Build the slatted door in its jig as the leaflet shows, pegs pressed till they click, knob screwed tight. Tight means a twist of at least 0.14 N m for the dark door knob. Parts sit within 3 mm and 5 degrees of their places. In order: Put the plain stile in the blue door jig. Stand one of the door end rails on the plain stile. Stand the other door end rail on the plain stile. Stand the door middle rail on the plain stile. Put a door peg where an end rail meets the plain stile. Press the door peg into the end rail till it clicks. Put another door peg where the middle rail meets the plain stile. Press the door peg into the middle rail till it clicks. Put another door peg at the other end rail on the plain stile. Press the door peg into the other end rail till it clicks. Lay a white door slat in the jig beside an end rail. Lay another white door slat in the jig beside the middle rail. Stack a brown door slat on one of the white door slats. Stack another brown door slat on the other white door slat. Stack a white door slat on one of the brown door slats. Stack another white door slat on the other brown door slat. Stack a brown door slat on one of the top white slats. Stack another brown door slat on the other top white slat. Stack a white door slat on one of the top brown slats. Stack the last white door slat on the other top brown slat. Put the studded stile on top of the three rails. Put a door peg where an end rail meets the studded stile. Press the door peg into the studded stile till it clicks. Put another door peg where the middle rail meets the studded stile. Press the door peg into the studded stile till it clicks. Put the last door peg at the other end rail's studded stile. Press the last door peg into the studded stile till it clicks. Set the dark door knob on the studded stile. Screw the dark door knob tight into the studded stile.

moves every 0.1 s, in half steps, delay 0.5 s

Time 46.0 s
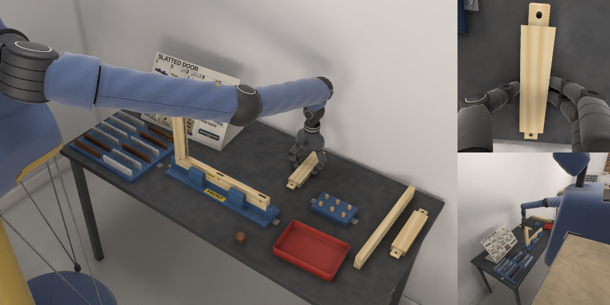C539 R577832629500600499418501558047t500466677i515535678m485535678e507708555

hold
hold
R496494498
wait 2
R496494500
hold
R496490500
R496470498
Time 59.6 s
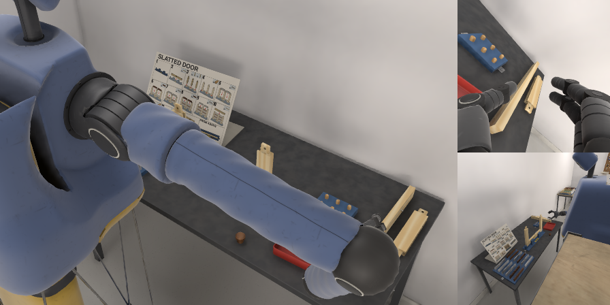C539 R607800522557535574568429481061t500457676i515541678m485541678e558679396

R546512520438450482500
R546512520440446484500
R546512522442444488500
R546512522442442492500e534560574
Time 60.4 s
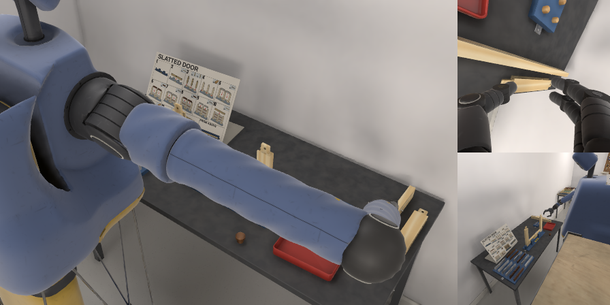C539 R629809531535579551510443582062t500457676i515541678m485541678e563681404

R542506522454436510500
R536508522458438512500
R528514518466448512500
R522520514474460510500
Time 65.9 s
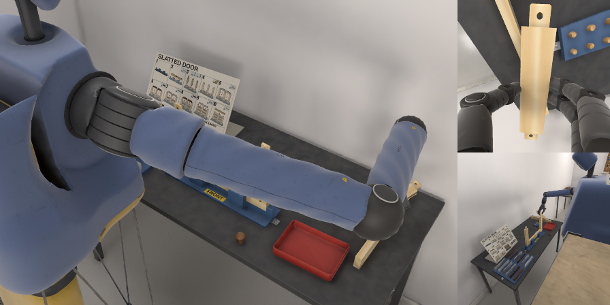C539 R631802553516597520451490587042t500468676i515532677m485532677e575696439

B489503500
B475508501
B462513501
B451516501
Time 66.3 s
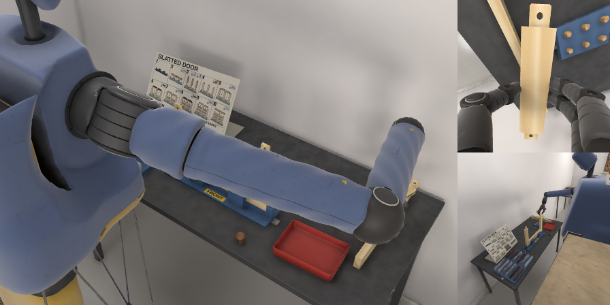C539 R631802553516596521451489587042t500468676i515532677m485532677e575696438

B444518502
B443518502
B447517501
B455515500
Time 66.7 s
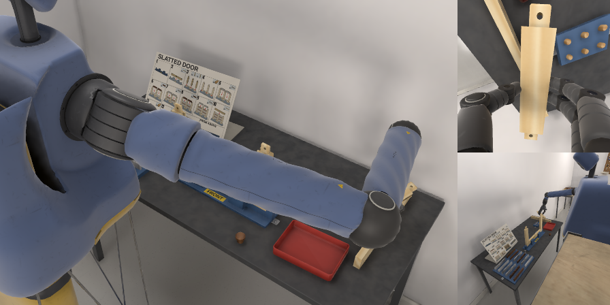C539 R624802548515597521451489587042t500468676i515532677m485532677e567695431

B466512500
B480507500
hold
hold
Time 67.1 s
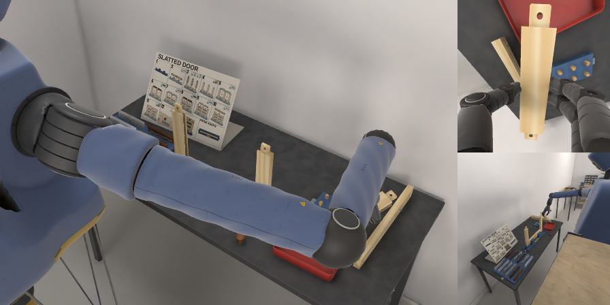C539 R605801536516596522451489586042t500468676i515532677m485532677e552695422

hold
hold
hold
hold
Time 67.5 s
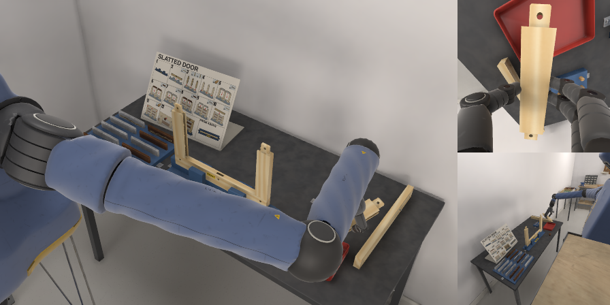C539 R595801530516596522451489586042t500468676i515532677m485532677e540696415

hold
hold
R476494506510510496500
R448490510522524494500
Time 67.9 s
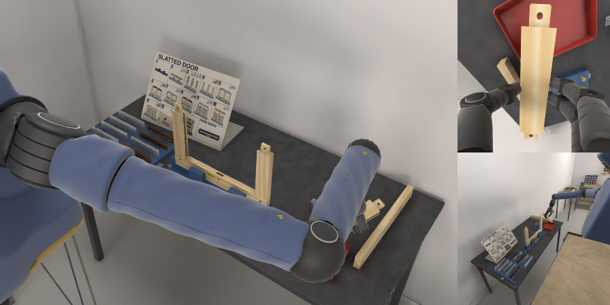C539 R596802530515597521451489586042t500468676i515532677m485532677e540696414

R414484514536538492500
R388480522548548492500
R372478526556552496500
R366478528560552502500
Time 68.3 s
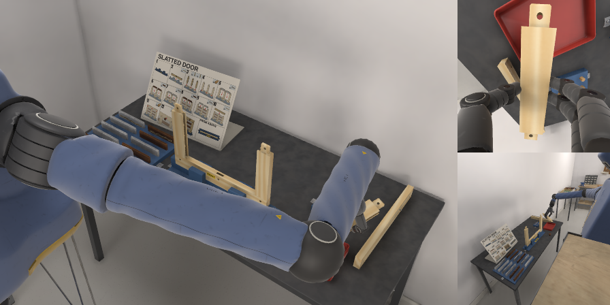C539 R594802530517596523453487587042t500468676i515532677m485532677e539695412

R366476526560550508500
R366474526560548514500
R372472526558546518500
R378474528558542520500e488530490
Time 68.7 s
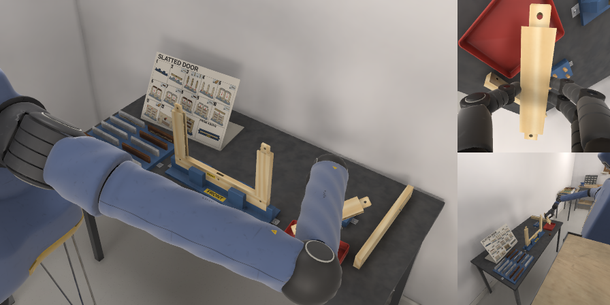C539 R577799534530587539476467591042t500468676i515532677m485532677e535693399

R386474534556540524500
R394472538556538528500
R400474546558538530500
R406474554558536532500
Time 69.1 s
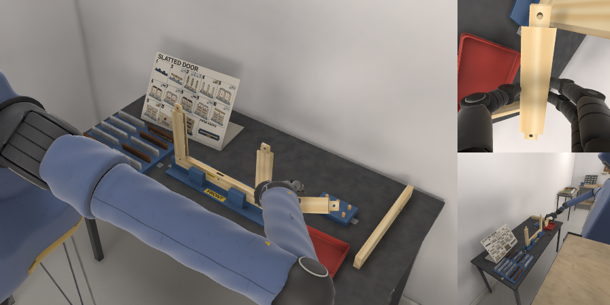C539 R548793541544568559515430570042t500468676i515532677m485532677e530692386

R412476558558534534500
R420472564558530534500e458640558
R424472568560528536500e454636568
R428470574560526536500e444636574
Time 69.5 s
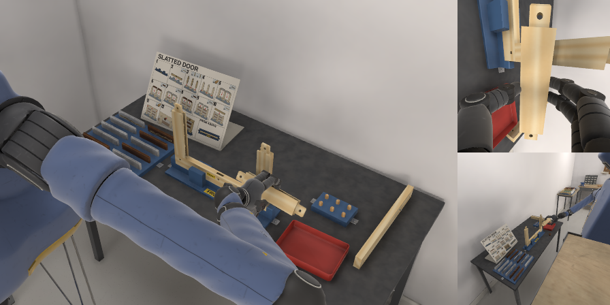C539 R529788548549554568542417536042t500468676i515532677m485532677e528701387

R430470576560524534500e432638574
R430464580562520534500e424630578
R430464584564516536500e420620580
R432470588564512536500e422606582
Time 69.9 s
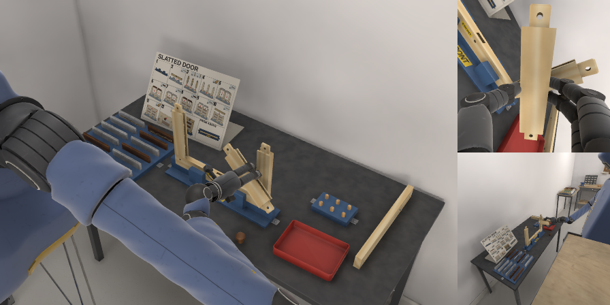C539 R511782562554537576569428486042t500468676i515532677m485532677e519734400

R440478586562510532500e428590582
R458500574550506524500
R474520558534502516500
R492528536518500508500
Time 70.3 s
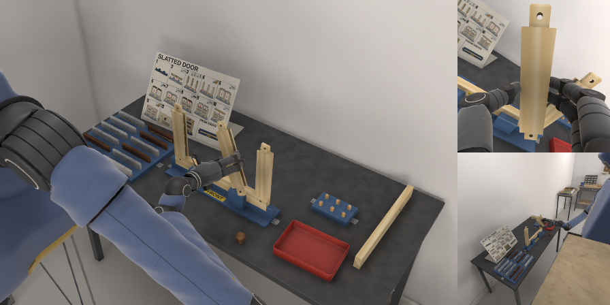C539 R497775579557519580579462452042t500468676i515532677m485532677e505761417

R500526518
R502516504
R498504500
hold
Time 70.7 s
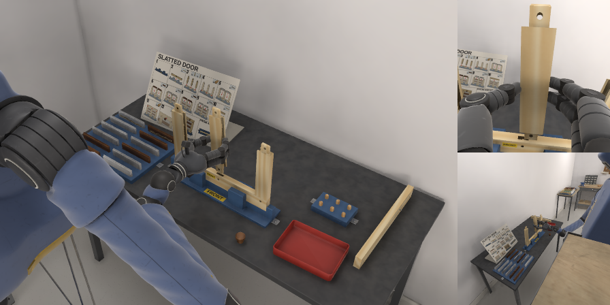C539 R489774593559503580580495441042t500468676i515532677m485532677e493774429

hold
hold
hold
hold
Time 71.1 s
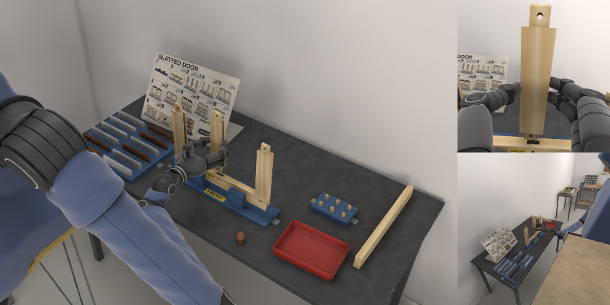C539 R489778597559500581581500441042t500468676i515532677m485532677e490777433

R498498500
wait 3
R504506496500496500500
R510512492500494500500
R510510492
hold
hold
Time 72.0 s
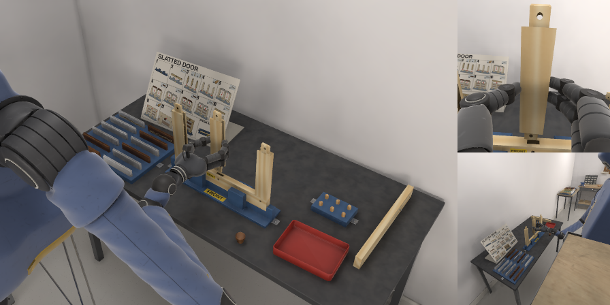C539 R489779597559500581581500441042t500468676i515532677m485532677e490777433

hold
R498502500
R498508500502500500500e506496500
R498514500
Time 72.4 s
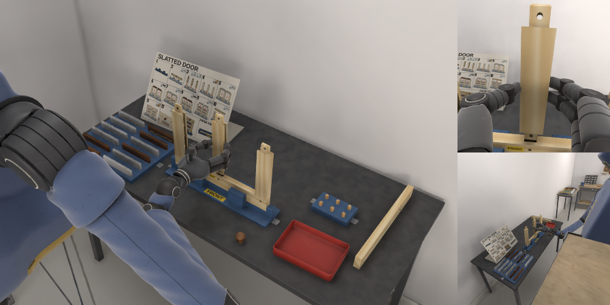C539 R491781596557500582582500443042t500468676i515532677m485532677e493775430

R498518500
R496522500
R496526500
R496526500
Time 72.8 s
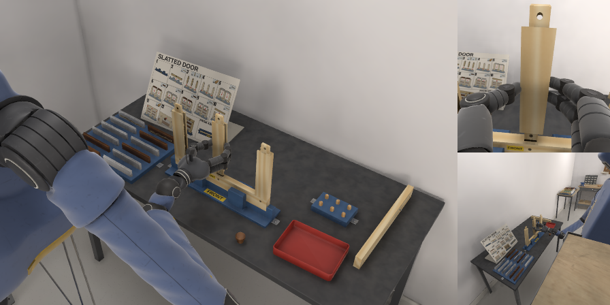C539 R491782596557500582582500443042t500468676i515532677m485532677e493775430

R496520498
R498512498
hold
hold
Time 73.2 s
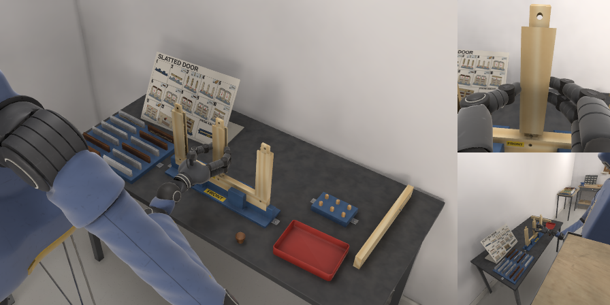C539 R491786596557499582582500443042t500468676i515532677m485532677e492775430

hold
Rt500512497i500490498m500490498
Rt500499500i500499500m500499500
Rt500499500i500501500m500501500
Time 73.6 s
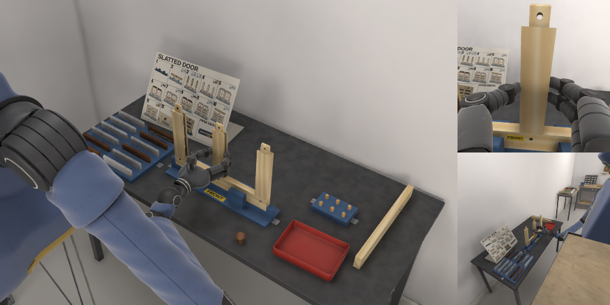C539 R491790596557499582582501443042t500468676i515532677m485532677e491776430

Rt500498500i500503500m500503500
Rt500498500i500504500m500504500
Rt500493500i500507500m500507500
R496496500t500492500
Rt500494500
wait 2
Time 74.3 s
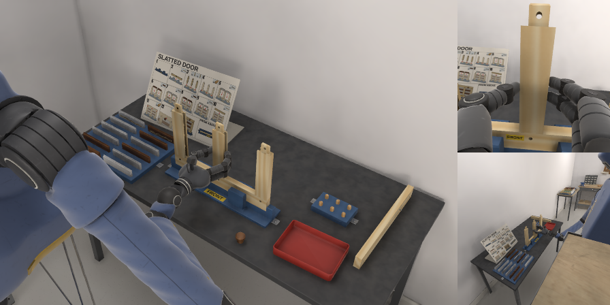C539 R491790596557499582582500443048t500464676i515535678m485535678e491776430

R490498490e506494494
R476498470e500496480
R468498452498500498500t500508500i500492500m500492500e496496464
R468500442496500498500t500511500i500489500m500489500e496494454
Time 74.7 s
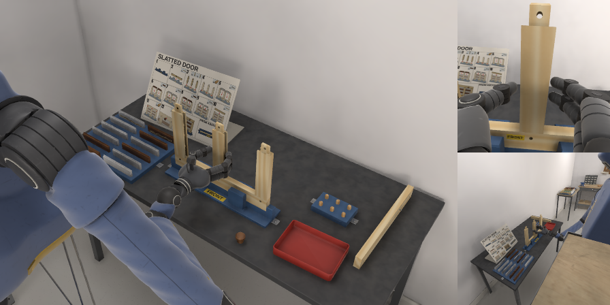C539 R491790596557500582582501443061t500457676i515540678m485540678e490776430

R492502430488500496500t500511500i500489500m500489500e516474442
R528508418476500492500t500511500i500489500m500489500e544444424
R566512412464498488500t500511500i500489500m500489500e570412416
R588514414456496486500t500511500i500489500m500489500e586388416
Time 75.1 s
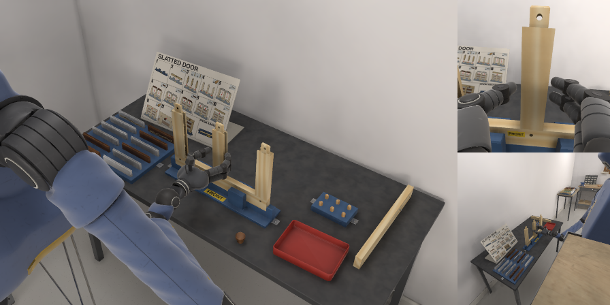C539 R489790593557500582582501443061t500457676i515541678m485541678e491776428

R598514420452494484500t500502500i500499500m500499500e582378416
R600514428450492482500t500501500i500498500m500498500
R602514436448488480500t500501500
R604512446446484480500t500505499i500496499m500496499
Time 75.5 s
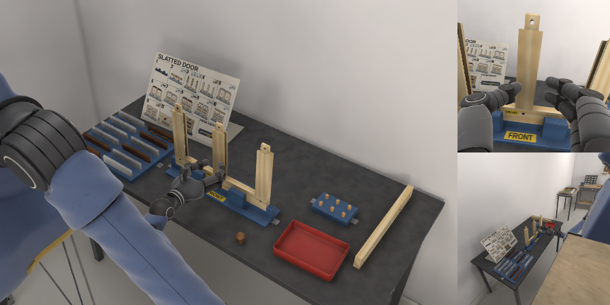C539 R488791579557506582582493444038t500469676i515529678m485529678e493771416

R606512456444482480500t500501500i500501500m500501500
R602512468444478480500t500502500i500498500m500498500
R598510480446474480500t500498501i500501501m500502501
R592508492448472484500t500502500i500498500m500499500e542402502
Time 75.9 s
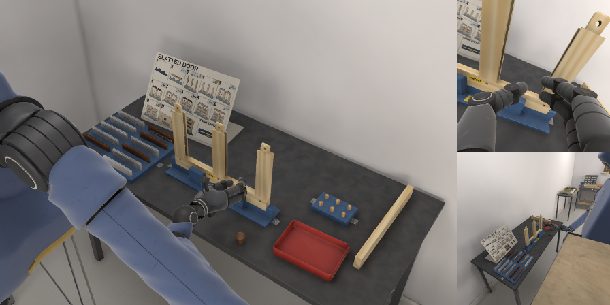C539 R508796562555526579582466454023t500476676i515522678m485522678e509748400

R584508506450472486500t500500501i500500501e536430518
R580508514452472488500t500502500i500499500
R578508524452470492500t500501500i500499500m500499500
R578506532452468494500
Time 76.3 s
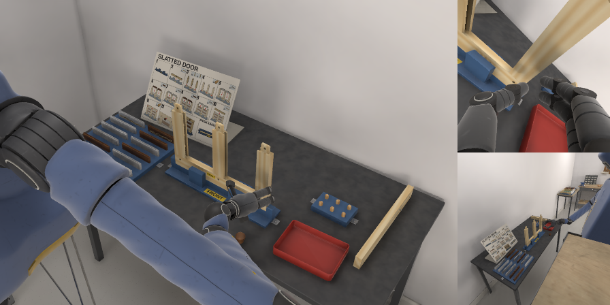C539 R530800553552546572578440482019t500479676i515521678m485520677e523721392

R576504540452466496500
R574504548452464498500m500499500
R574502556450462502500
R572500560450462506500e532514654
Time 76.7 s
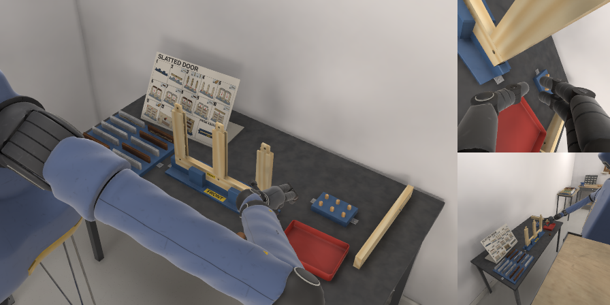C539 R550804554545565561568431524017t500480677i515520678m485520678e531706397

R566498562452460508500t500499500e528506670
R562494564452460510500e522496686
R552496560458464512500e512492688
R542496556464468514500e502484682
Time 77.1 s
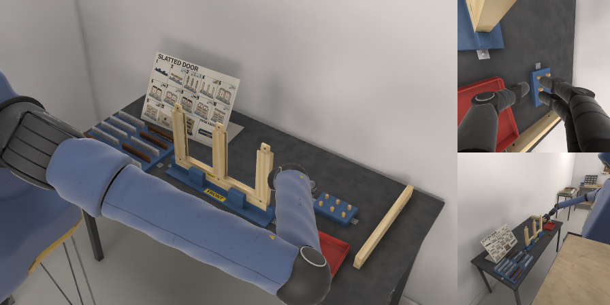C539 R565806560536580549557440556016t500480676i515519678m485519678e535708410

R536502550466470514500e492474682
R532508546470474514500e484464682
R526520542476478512500e478456676
R522528532480482510500e466464662
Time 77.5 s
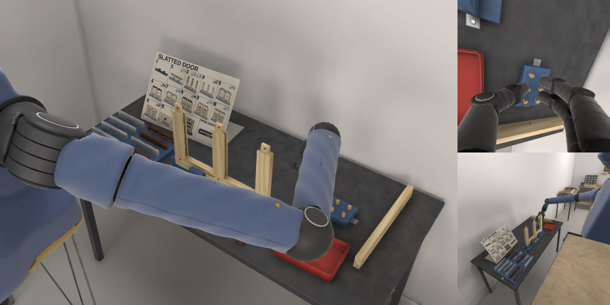C539 R581807573518595525536470588016t500480676i515519678m485518678e541709451

R512528520488488504500e470482614
R502524508e480500562
R498516498
hold
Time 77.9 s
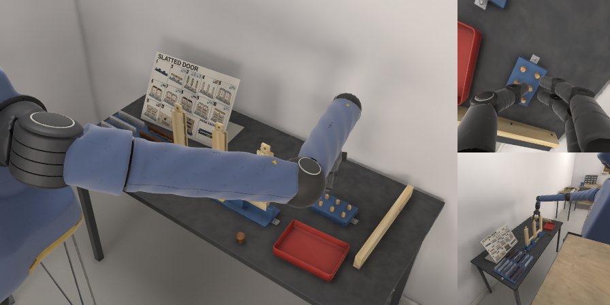C539 R588809581505599509520490597017t500480676i515519678m485518678e540704476

hold
hold
hold
hold
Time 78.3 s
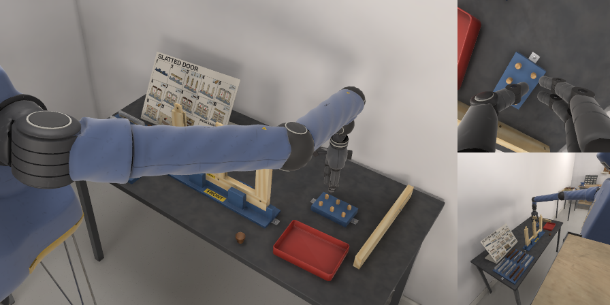C539 R592815585499600500512500599017t500480676i515519678m485518678e536698497

R494496500
hold
hold
R496500498
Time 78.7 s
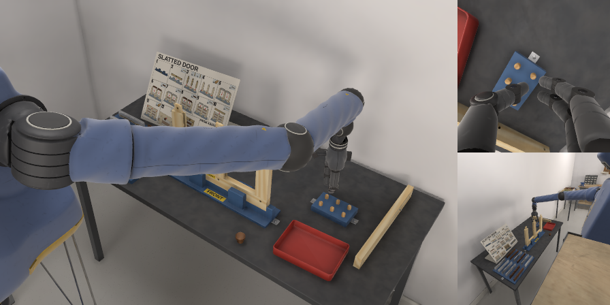C539 R592816586500600500512500599017t500480676i515519678m485518678e536699497

R496516496500500502500
R496532492
R496538494
R496536496
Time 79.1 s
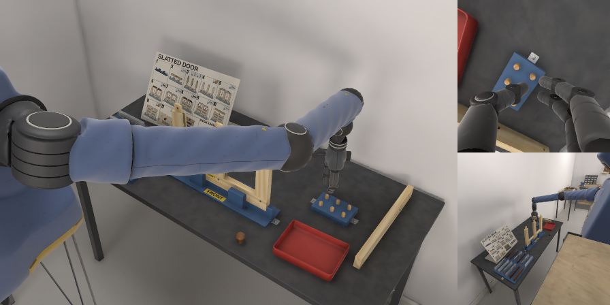C539 R591816586500600500512500599017t500480676i515519678m485518678e536699497

R496528498
R496520498t500504500i500496500m500497500
R498510498t500505500i500495500m500496500
Ri500495500
